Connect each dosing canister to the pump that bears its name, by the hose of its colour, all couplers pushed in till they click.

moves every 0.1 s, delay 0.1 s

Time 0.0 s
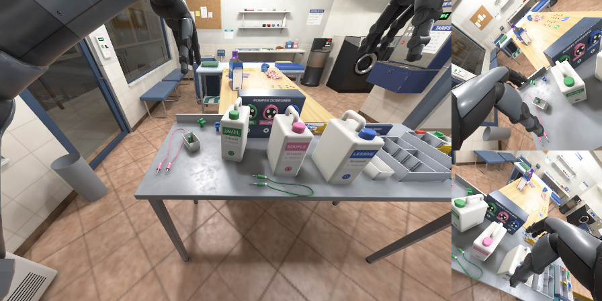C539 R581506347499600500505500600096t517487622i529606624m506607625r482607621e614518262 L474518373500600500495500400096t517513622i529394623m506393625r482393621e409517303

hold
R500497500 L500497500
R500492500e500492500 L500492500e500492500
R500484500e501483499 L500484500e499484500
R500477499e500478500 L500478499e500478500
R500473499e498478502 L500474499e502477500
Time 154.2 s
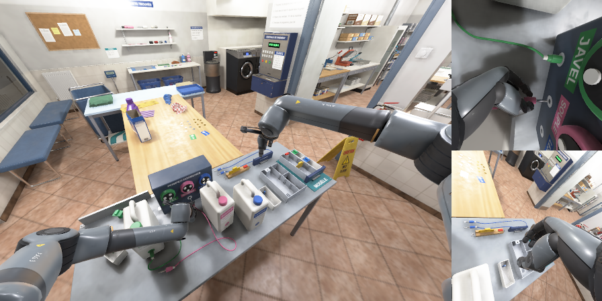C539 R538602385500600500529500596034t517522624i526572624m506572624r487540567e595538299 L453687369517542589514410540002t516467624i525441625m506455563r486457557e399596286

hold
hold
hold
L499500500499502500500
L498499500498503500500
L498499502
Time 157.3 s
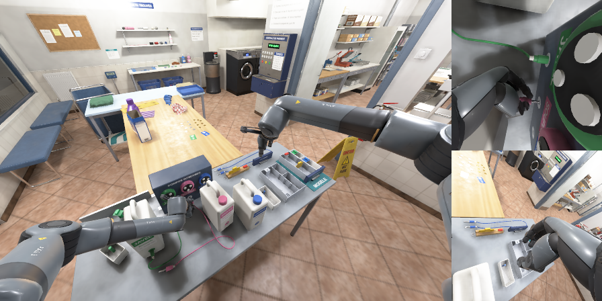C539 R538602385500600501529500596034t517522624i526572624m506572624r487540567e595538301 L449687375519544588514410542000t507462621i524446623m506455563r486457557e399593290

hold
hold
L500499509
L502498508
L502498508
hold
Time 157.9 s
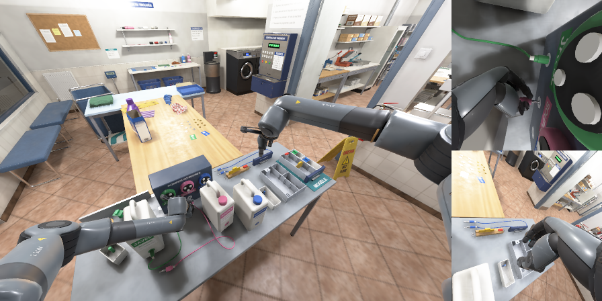C539 R538602385500600500529500596034t517522624i526572624m506572624r487540567e595538300 L449687374519544588514410542000t507462621i524446623m506455563r486457557e399593290

L500498510
L499498512
hold
hold
L500498510
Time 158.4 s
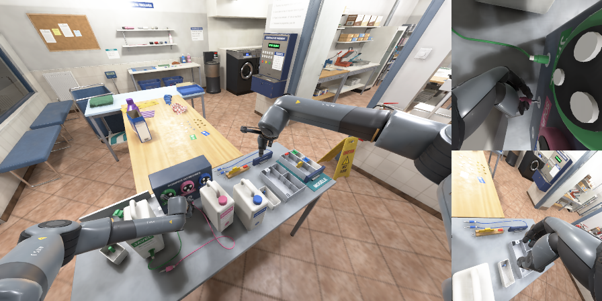C539 R538602385500600500529500596034t517522624i526572624m506572624r487540567e595538301 L449687374519545588514411543000t507461621i524446624m506455563r486457557e399593290

L502498508
hold
hold
hold
L501498506497499498500
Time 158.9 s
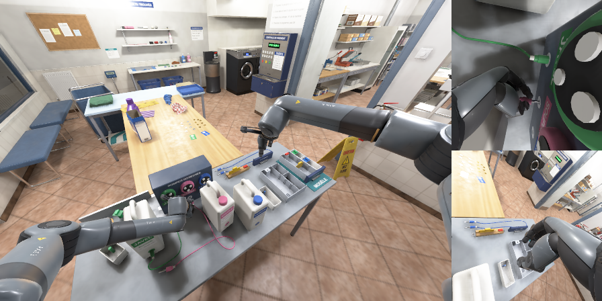C539 R538602385500600500529500596034t517522624i526572624m506572624r487540567e595538300 L449687374518544588514411543000t507461621i524446624m506455563r486457557e399593290

L500497505494497496500
L500498504495498497500
L500498505t513472487i498529482
L499499507
L499499509501500500500
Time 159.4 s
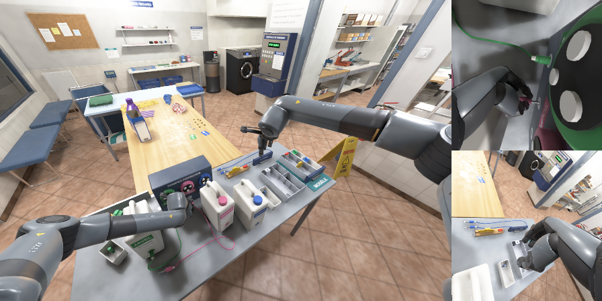C539 R538602385500600500529500596034t517522624i526572624m506572624r487540567e595538300 L449687373517550585508414549000t507461621i524446623m506455563r486457557e399591291

L498499510
L497499511
hold
hold
L499499507
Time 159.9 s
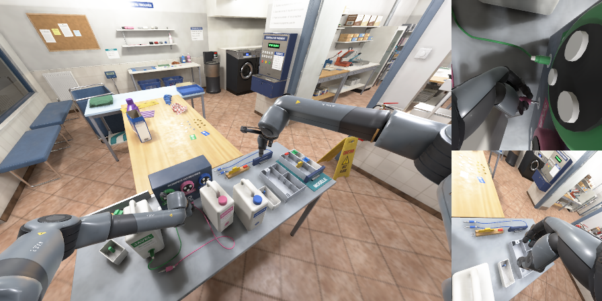C539 R538602385500600500529500596034t517522624i526572624m506572624r487540567e595538301 L449687374518550585508414550000t506460620i524446623m506455563r486457557e399591292

L500499505
L500499504
hold
hold
hold
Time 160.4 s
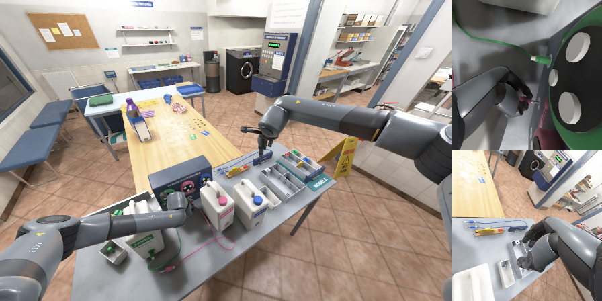C539 R538602385500600500529500596034t517522624i526572624m506572624r487540567e595538300 L449687373517550585508413549000t506460620i524446623m506455563r486457557e399591291

L501499502
L501499500500500500500
L502499499
hold
L503499499
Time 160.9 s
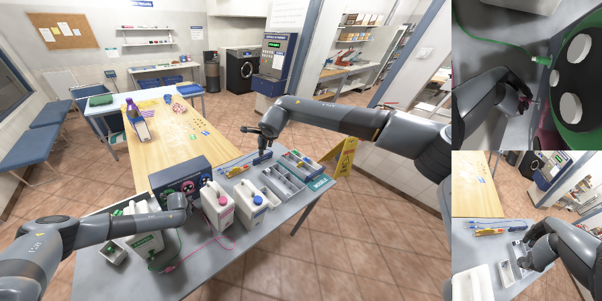C539 R538602385500600500529500596034t517522624i526572624m506572624r487540567e595538299 L449687373517550585508414550000t507461621i524446623m506455563r486457557e399591290

hold
L502499499
hold
Lt513475489i498526484
L501499500t512480492i498521488
L500500501500500500500t512483495i498518491
Lt512486496i499516493
Lt512487497i499514494
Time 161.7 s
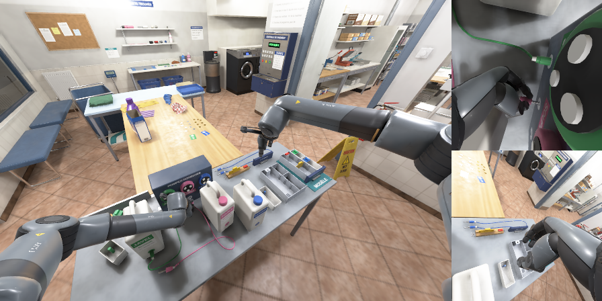C539 R538602385500600500529500596034t517522624i526572624m506572624r487540567e595538299 L449687373517550585508414550000t507461621i524446623m506455563r486457557e399591291

Lt509489496i499512494
Lt506490497i499512495
Lt504493498i499509496
L500501502t501497500i500503499
Lt500501500i500499500
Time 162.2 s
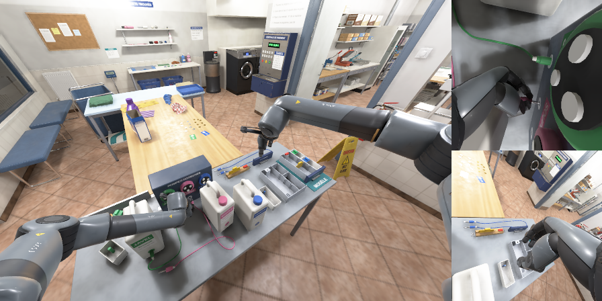C539 R538602385500600500529500596034t517522624i526572624m506572624r487540567e595538300 L449687373517550585508414550000t511462622i524446624m506455563r486457557e399591291

Li500498500
Lt501502500i500498500
Lt500502500i500497500
Lt502506500i501493500m500500502r500501501
Lt504510501i501489501m500500506r500501505
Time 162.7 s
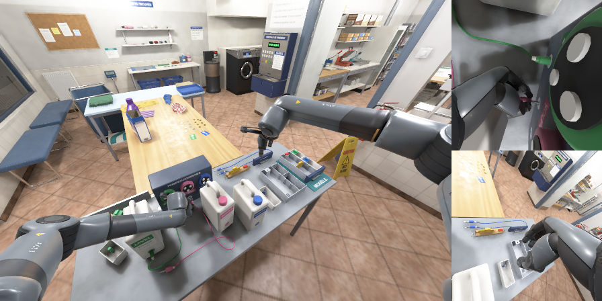C539 R538602385500600500529500596034t517522624i526572624m506572624r487540567e595538300 L449687373517550585508414550000t511465622i524443624m506455563r486457557e399591291

Lt505509501i501489501r500503507
Lt504505501i501495501m500500506r500502507
Lt502501501i500500501m500500505r500501505
Li500502500m500501505
L500501501
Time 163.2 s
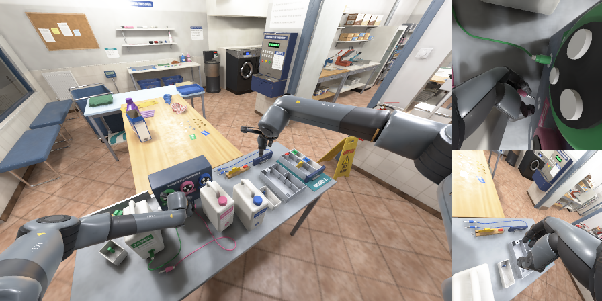C539 R538602385500600500529500596034t517522624i526572624m506572624r487540567e595538299 L449687373517550585508414550013t516474623i525433625m506456571r487460565e399591291

Lr500500501
L501500500
L502500498499499499500
L504500495498498498500
L505501495498498498500
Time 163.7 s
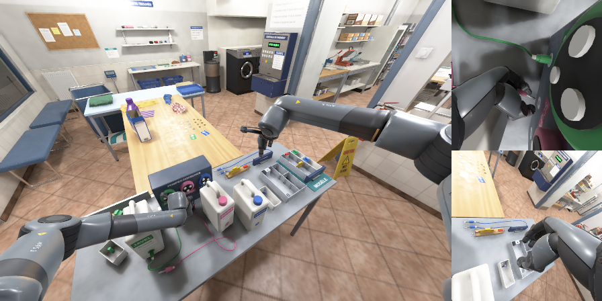C539 R538602385500600500529500596034t517522624i526572624m506572624r487540567e595538299 L450687373516551584507414551012t516473624i525434625m506457575r487460567e399591291

L505501496498499498500
L504501498
hold
hold
hold
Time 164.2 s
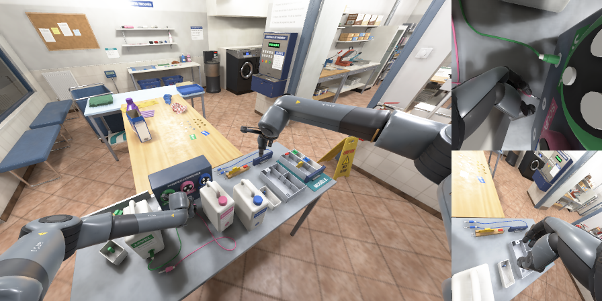C539 R538602385500600500529500596034t517522624i526572624m506572624r487540567e595538299 L451688372516552584504415553012t516473624i525434625m506457575r487460567e399591291

L501495494500503503500t500504500i500496500
L502492490500508507500
L502495490500512511500
L502499492500515514500
L501502494500518516500
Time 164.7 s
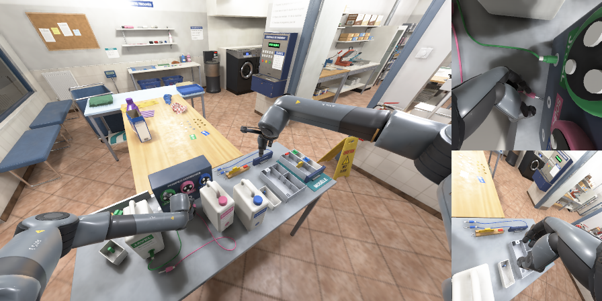C539 R538602385500600500529500596034t517522624i526572624m506572624r487540567e595538300 L452686368521555581522417551017t516477624i526431625m506457575r487460567e398589292

L499504495500521518500
L498504495500521519500
L497503494499521520500
L497502495498521520500
L498501498499520519500
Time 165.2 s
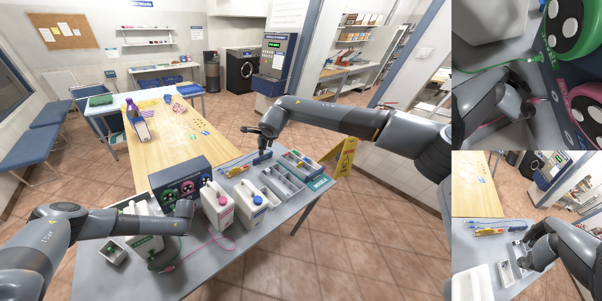C539 R538602385500600500529500596034t517522624i526572624m506572624r487540567e595538299 L452688364530566569570436531017t516477624i526430625m506457575r487460567e402586297

L499501500501519519500
L500501501503519518500
L501500502503517516500
L501500502504514513500
L501500502504510509500
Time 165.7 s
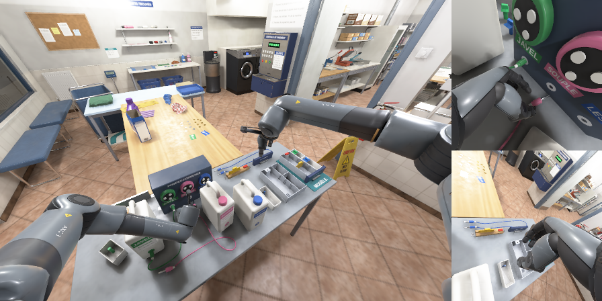C539 R538602385500600500529500596034t517522624i526572624m506572624r487540567e595538299 L451688364530573562591459503017t516477624i526430625m506457575r487460567e406585301

L501501501503507506500
L500500501502504504500
hold
hold
L502504506501503502500
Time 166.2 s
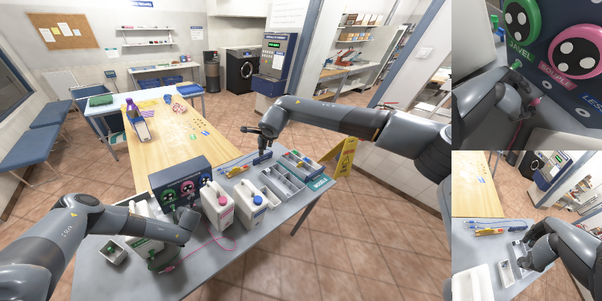C539 R538602385500600500529500596034t517522624i526572624m506572624r487540567e595538299 L452689365530573562594467493017t516477624i526430625m506457575r487460567e408586301

L503508511501506504500
L503512511501506503500
L502515509501504502500
L500514505501502502500
L500510502
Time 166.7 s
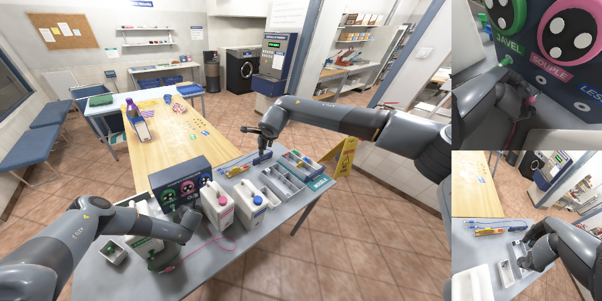C539 R538602385500600500529500596034t517522624i526572624m506572624r487540567e595538299 L453695370531573561595472484017t516477624i526430625m506457575r487460567e413589302

L500505500
hold
L499500500
hold
hold
hold
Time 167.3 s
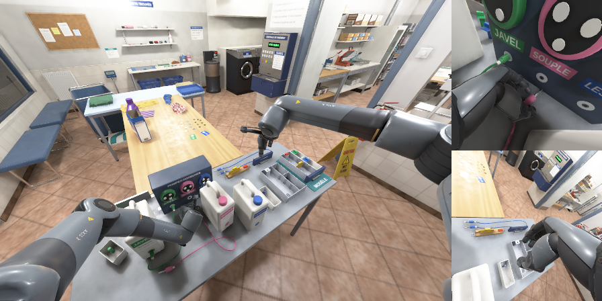C539 R538602385500600500529500596034t517522624i526572624m506572624r487540567e595538299 L453697370531573561595473484017t516477624i526431625m506457575r487460567e415591302

L500502500
L500504500
L501504499i500499501
hold
L501504499i500498501
hold
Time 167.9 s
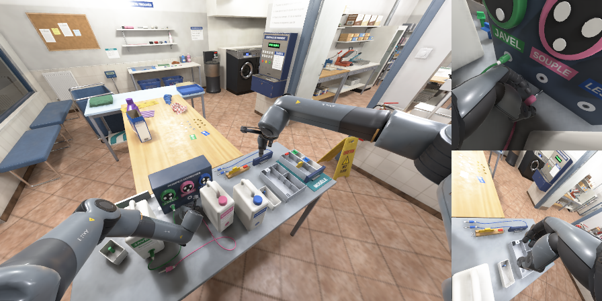C539 R538602385500600500529500596034t517522624i526572624m506572624r487540567e595538300 L452697371530573562595474484017t516477624i525432625m506457575r487460567e415592302

Li500497501
Li500496501
Lt501497500i500501500
Lt501494500i500505500
hold
Lt500495500i500505500
Lt500496500i500505500
Lt500501500
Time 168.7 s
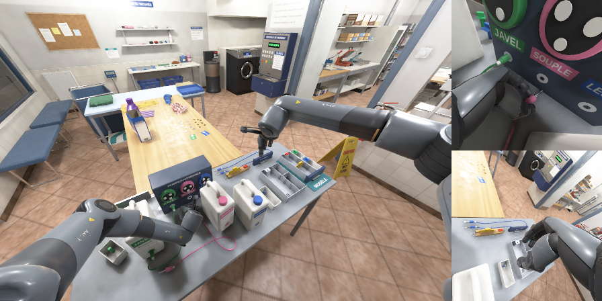C539 R538602385500600500529500596034t517522624i526572624m506572624r487540567e595538300 L452697371530573562595474484007t517471624i525438625m506457575r487460567e416592302

Lt500499500i500501500
Lt500495499i500503499
Lt501491498i500506498m500500497r500500497
Lt501489497i499509497
Lm500500497r500500497
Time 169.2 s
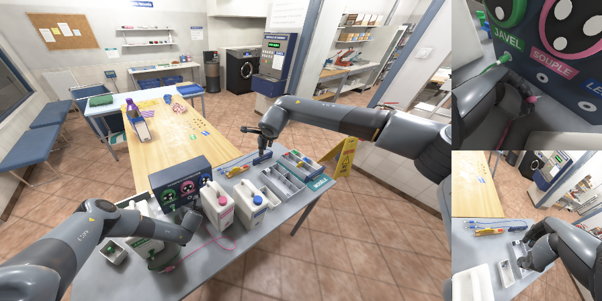C539 R538602385500600500529500596034t517522624i526572624m506572624r487540567e595538300 L452697371531573561595473484004t517469623i525441624m506457572r487460564e415592302

L501500498i499509497m500500497r500500497
L501496497m500500497r500500497
L500492497i499510497m500500497r500500497
L498489495t502495499i499506498m500500497r500500497
L498487492t503498500i500503499m500500497r500499498
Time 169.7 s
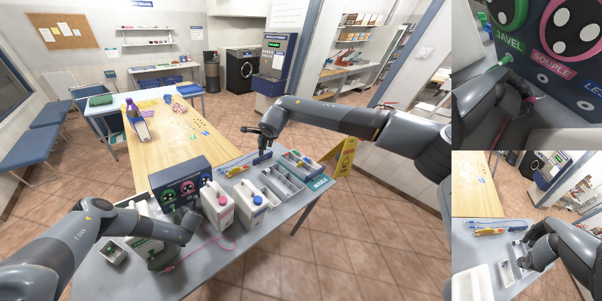C539 R538602385500600500529500596034t517522624i526572624m506572624r487540567e595538299 L452695369531573561595473484003t516468623i525441625m506456568r487460560e414591302

L498487491m500499498
L498492494m500499500r500499500
L499497497t500496499i499504499
hold
hold
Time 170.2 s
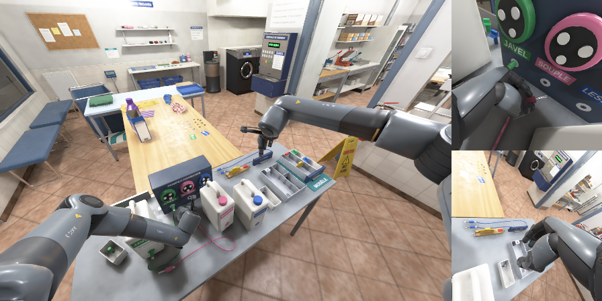C539 R538602385500600500529500596034t517522624i526572624m506572624r487540567e595538300 L452691366531573561595473484003t517468623i525442624m506455567r487459559e410587302

hold
hold
Lt505499501i500505498r500500501
Lt505498501
hold
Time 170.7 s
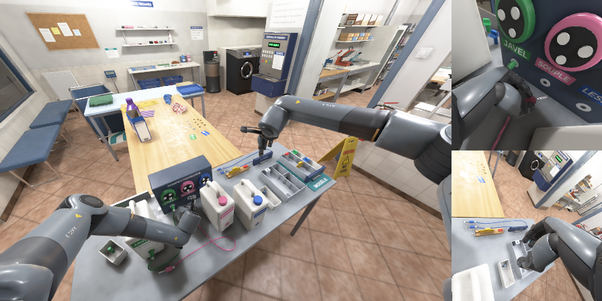C539 R538602385500600500529500596034t517522624i526572624m506572624r487540567e595538300 L452691366531573561595473484003t520469624i524445623m506455567r487459560e409587302

Lt505497500
Lt505499500m500501501
hold
Lt504500500
Lt504500500
Lt504500500
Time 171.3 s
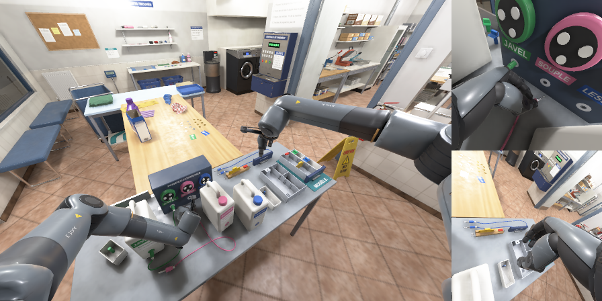C539 R538602385500600500529500596034t517522624i526572624m506572624r487540567e595538299 L452691366531573561595473484000t527466624i524447623m506456568r487459560e409587302

Lt504501500
Lt504501500
Lt504501500
Lt495504500i500497501
Lt495504500i500498500
Lt495504500i500498500
Lt497505500i500498500
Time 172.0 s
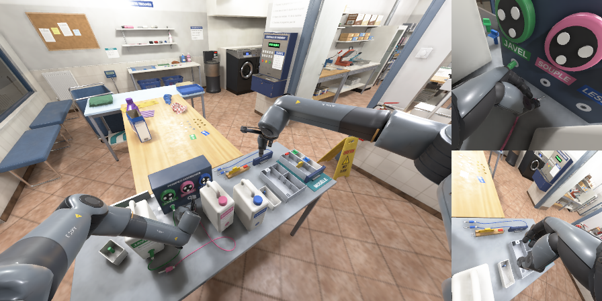C539 R538602385500600500529500596034t517522624i526572624m506572624r487540567e595538299 L452691366531573561595473484003t528470624i524445623m506456568r487459560e409587302

Lt497506500
Lt498506500i500498500
Lt499506500i500498500
Li500497500
Li500497501
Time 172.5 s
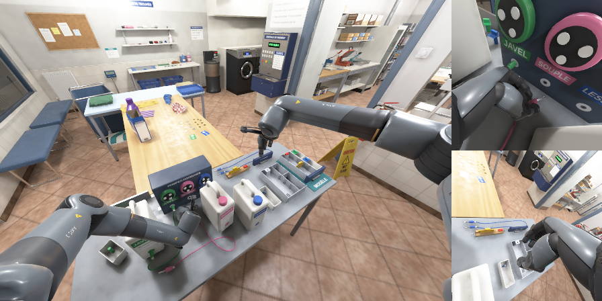C539 R538602385500600500529500596034t517522624i526572624m506572624r487540567e595538299 L452691366531573561595473484012t525478624i524443623m506456568r487459560e409587302

Li500496501
Li500496501
hold
Li500497500
L500500500t492496499i501495501m500500506r500500506
L502503503501500502500
L504507506502500504500m500500506r500501505
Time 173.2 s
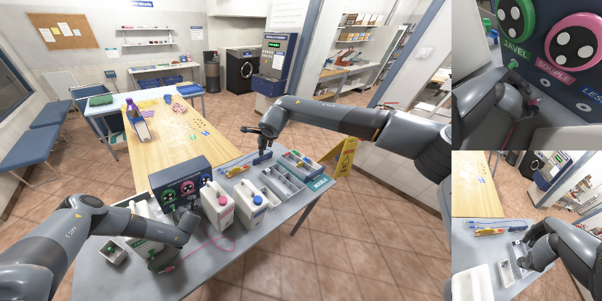C539 R538602385500600500529500596034t517522624i526572624m506572624r487540567e595538299 L452691366531573561595473484016t521478624i525434625m506457571r487459563e410587302

L504511505r500501502
L502513503500500502500
L500512502
L500509501
L500505500
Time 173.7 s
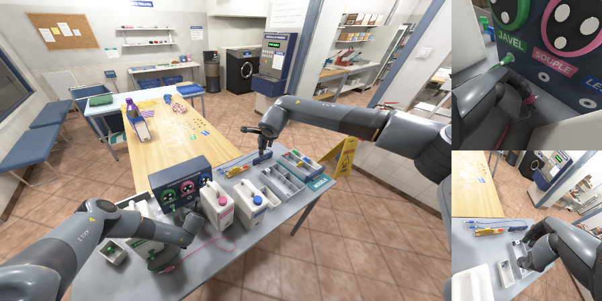C539 R538602385500600500529500596034t517522624i526572624m506572624r487540567e595538299 L453697368527573562596478484015t517476623i525432625m506457575r487460567e415592301

hold
hold
Li500498500
hold
hold
Lt500498500i500501500
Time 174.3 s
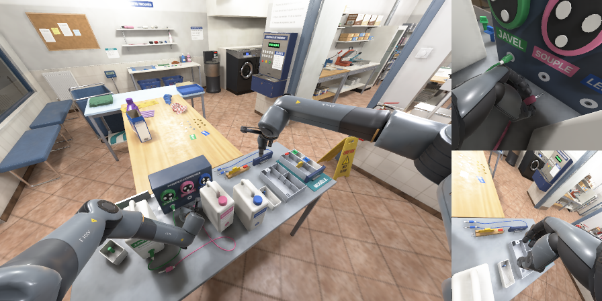C539 R538602385500600500529500596034t517522624i526572624m506572624r487540567e595538300 L453697369527573563596478484015t517476623i525433624m506457575r487460567e416593302

Lt500496500i500503500
Lt500496500
Lt500496500i500503500
Lt500497500i500503500
Lt500497500
Lt500497500i500503500
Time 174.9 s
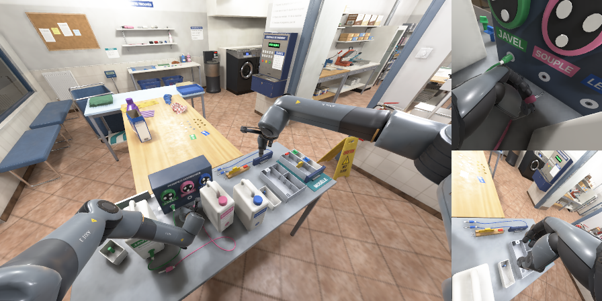C539 R538602385500600500529500596034t517522624i526572624m506572624r487540567e595538300 L453697369527573563596478484008t517471623i525436624m506457575r487460567e416593302

Lt500497500i500503500
Lt500501500
Lt500498500i500501500
Lt501494498i500505498m500500498r500500498
Lt501488497i499508497m500500497r500500497
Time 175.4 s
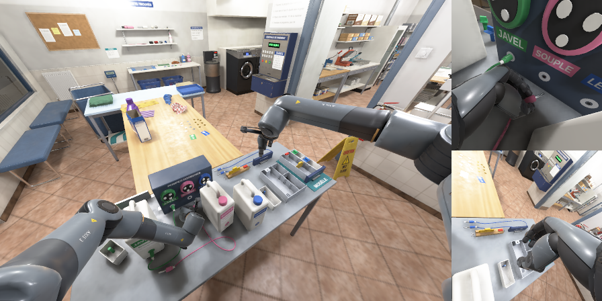C539 R538602385500600500529500596034t517522624i526572624m506572624r487540567e595538300 L453697369527573563596478484005t517469623i525439624m506457575r487460566e416593302

L501501499i499509497m500500497
L500498498m500500497r500500497
L499495498i499509497m500500497r500500497
L499491497t502493498i499508498m500500497
L500489495t503497499i500504499m500500497r500500497
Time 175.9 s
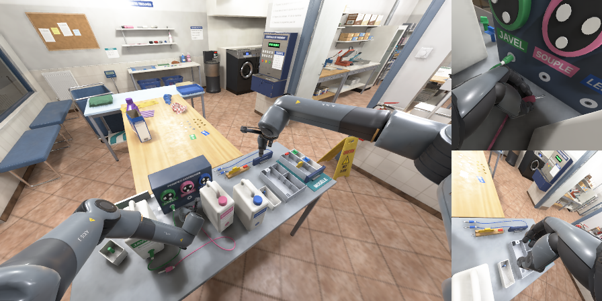C539 R538602385500600500529500596034t517522624i526572624m506572624r487540567e595538299 L453695368528573562596477484002t516466623i525440624m506456569r487460561e415591302

L499488491t503498499i500503499m500500497
L500487490t502498500r500499498
L499491493t501497500m500499499
L500497497r500499500
hold
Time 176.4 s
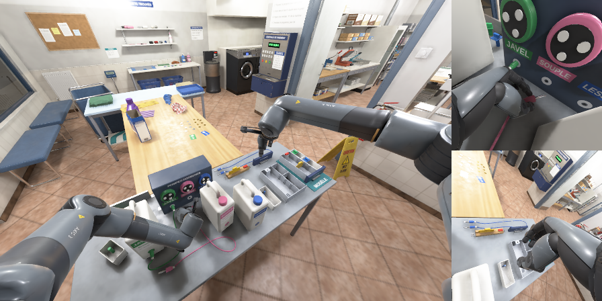C539 R538602385500600500529500596034t517522624i526572624m506572624r487540567e595538300 L452690364528573562596477484004t517468623i525439624m506456566r487459559e411588302

hold
L501500491500501500500
L502500481t501495499
L503500472501501500500
L504501467501501500500
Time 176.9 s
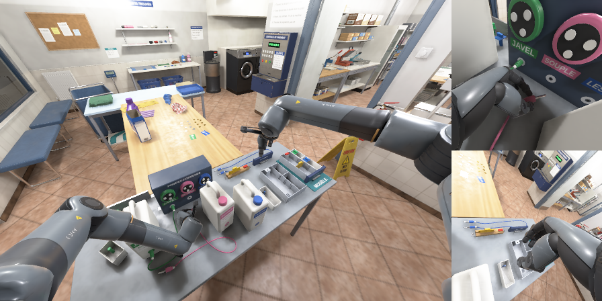C539 R538602385500600500529500596034t517522624i526572624m506572624r487540567e595538299 L453691357528573562596478483003t517467623i525439624m506456567r487459559e408588300

L504502464500502500500
L505502464
L504507471500501500500
L502513479500501500500
L502514489t501497499i499505499
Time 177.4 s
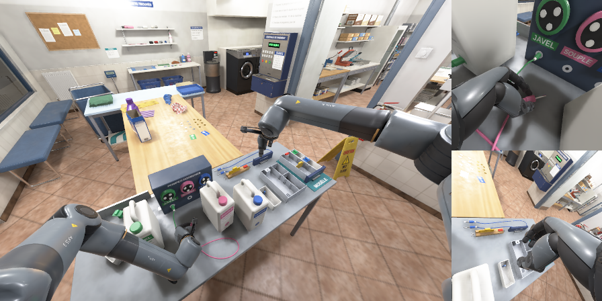C539 R538602385500600500529500596034t517522624i526572624m506572624r487540567e595538300 L455693341530573562595478480003t517467623i525439624m506456567r487459559e406591297

L501512496
L500507500
Lt501496499
hold
hold
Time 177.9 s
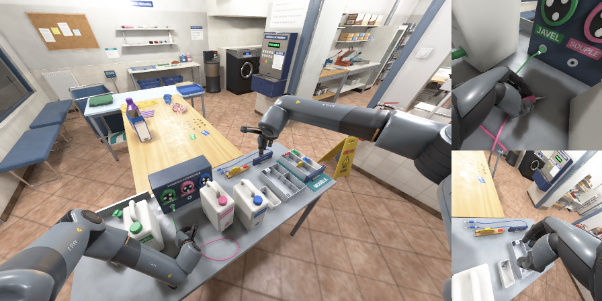C539 R538602385500600500529500596034t517522624i526572624m506572624r487540567e595538299 L455697339530573561595478480003t517467623i525440624m506456567r487459559e408594295

Lt501498499i500502499
Lt500501500i500501500
Li500499500
Lt500502500i500498500
Lt500502500i500497500
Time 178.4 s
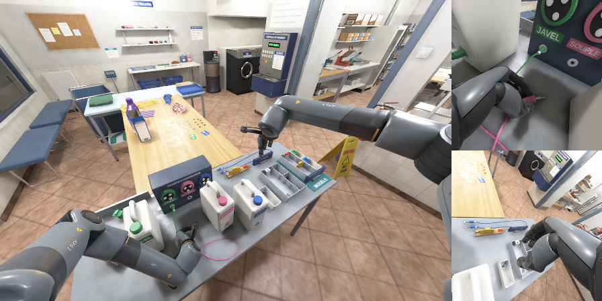C539 R538602385500600500529500596034t517522624i526572624m506572624r487540567e595538299 L455697339530573561595478480005t516468623i525439625m506456567r487459559e408594295

Lt500503500i500497500
Lt500506500i500495500m500501503r500501503
Li500495500m500500505r500501505
Li500495500m500500506r500501505
Lm500500505r500500504
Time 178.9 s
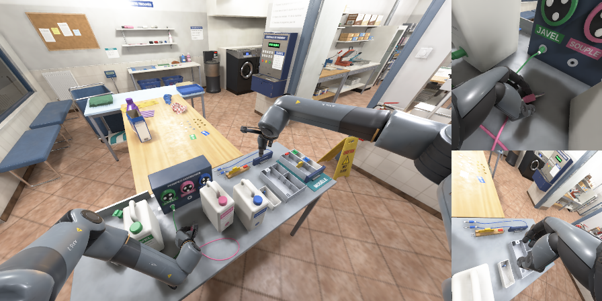C539 R538602385500600500529500596034t517522624i526572624m506572624r487540567e595538300 L455697339530573561595478480013t516475623i525433624m506456570r487460563e408594296

L500498500i500497501r500500503
L500496500i500497501m500500502
L500492500i500500501
L499488500i500502500
L500486500
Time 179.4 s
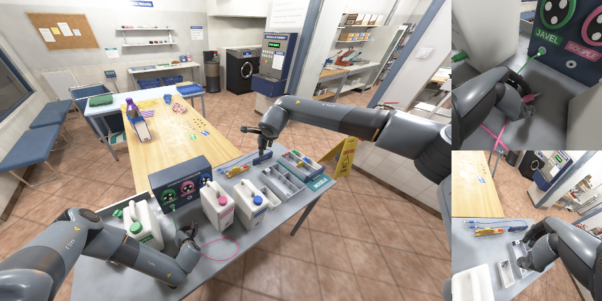C539 R538602385500600500529500596034t517522624i526572624m506572624r487540567e595538299 L455694339530573561595478480016t516475623i526431625m506456575r487460567e406592296

L500485500
L500487500
L500490500
L500494500
hold
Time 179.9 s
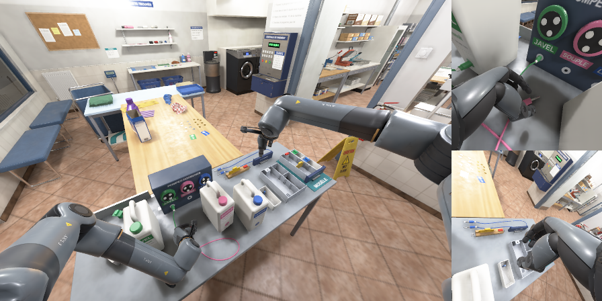C539 R538602385500600500529500596034t517522624i526572624m506572624r487540567e595538299 L455688339530573561595478480015t516475623i525432625m506456575r487460567e404588297

L500499500
hold
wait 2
L501500498498496502500
L502499496496492504500
L502498496495490505500
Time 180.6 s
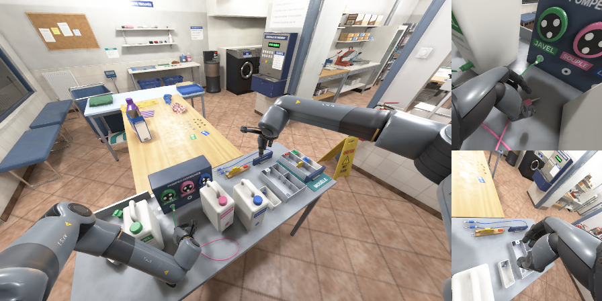C539 R538602385500600500529500596034t517522624i526572624m506572624r487540567e595538299 L455687339528574561596478483015t516475623i525432625m506456575r487460567e404589297

L502498496494489506500
L502498496495490506500
L502499496496492505500
hold
hold
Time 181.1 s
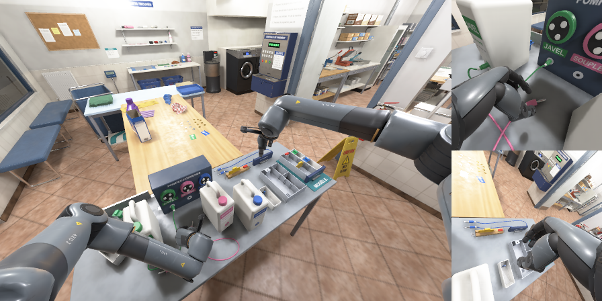C539 R538602385500600500529500596034t517522624i526572624m506572624r487540567e595538299 L455687336509582557599488502015t516475623i525432625m506456575r487460567e410592298

L500500500500499500500
hold
hold
Lt500502500m500504500r500501496
Lm500500504
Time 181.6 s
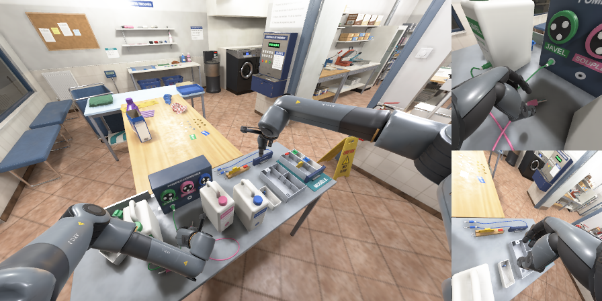C539 R538602385500600500529500596034t517522624i526572624m506572624r487540567e595538299 L455687336508582557599488504015t516476623i525432625m506457575r487460566e410592298

Lm500498506r500501496
Lm500498506r500502496
Lm500497506
Lm500497506
Lm500497506
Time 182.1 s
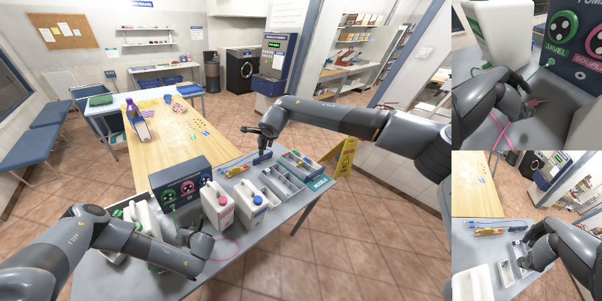C539 R538602385500600500529500596034t517522624i526572624m506572624r487540567e595538299 L455687336508582557599488503018t516477623i525432625m506454584r487462560e410592298

Lm500496506
Lm500496506
Lm500496506
Lm500495506
Lm500495506
